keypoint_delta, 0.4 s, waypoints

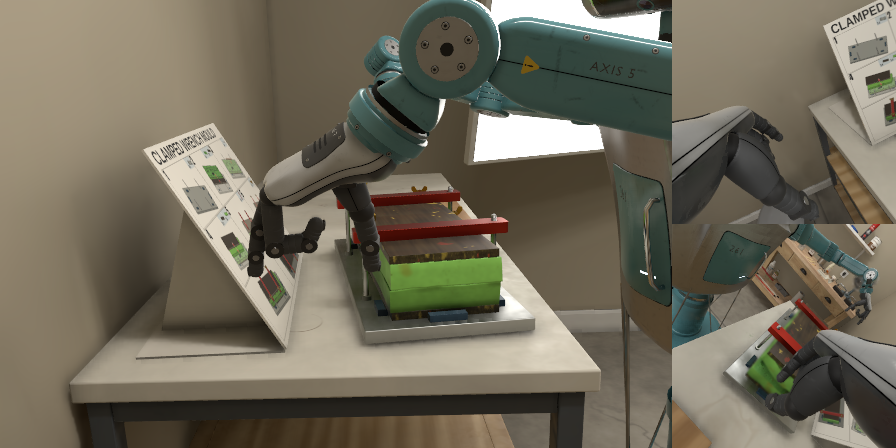R 133 159 1219, 0 100 0, 13 0 -99, 10, tips 15 29 124, 15 65 126, 6 44 74. L -28 159 515, -3 94 34, 100 1 4, 62, tips 15 5 124, 15 -99 125, 6 -43 74. Base. Camera 1136, -1 24 97, 100 5 0

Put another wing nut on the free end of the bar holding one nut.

R500500500500499504501500495t500500500i500500500m500500500 L500500500496499500505499500t500500500i500500500m500500500 B496497496
